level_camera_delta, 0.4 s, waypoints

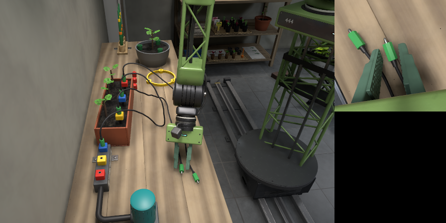R 47 640 536, -8 84 -53, -99 0 15, 26. Base. Camera 646, 0 61 79, 100 0 0

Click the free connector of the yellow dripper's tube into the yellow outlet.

R500500500500500500474 B500500500
